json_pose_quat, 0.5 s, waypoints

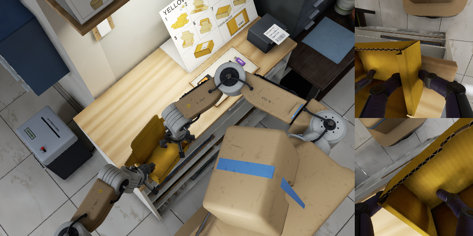R 401 -52 17, 10 -2 -100, 56 83 4, 70, tips 0 -40 146, 0 47 146. L 387 106 32, 14 -34 -93, -9 93 -36, 5, tips 0 14 145, 0 -7 144. Base. Camera -8 224 1347, 33 -24 -91, -69 -72 -6
{"right": {"position": [0.401, -0.052, 0.017], "rotation": [0.049, 0.294, 0.955, 0.006], "gripper": 0.070, "thumb": [0.000, -0.040, 0.146], "index": [0.000, 0.047, 0.146]}, "left": {"position": [0.387, 0.106, 0.032], "rotation": [0.059, -0.056, 0.981, -0.179], "gripper": 0.005, "thumb": [0.000, 0.014, 0.145], "index": [0.000, -0.007, 0.144]}, "base": [0.000, 0.000, 0.000]}

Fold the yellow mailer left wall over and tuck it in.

{"right": {"position": [0.397, -0.055, 0.007], "rotation": [0.044, 0.288, 0.957, -0.011], "gripper": 0.048, "thumb": [0.000, -0.037, 0.145], "index": [0.000, 0.023, 0.146]}, "left": {"position": [0.389, 0.104, 0.034], "rotation": [0.060, -0.056, 0.980, -0.181], "gripper": 0.000, "thumb": [0.000, -0.008, 0.134], "index": [0.000, 0.013, 0.133]}}
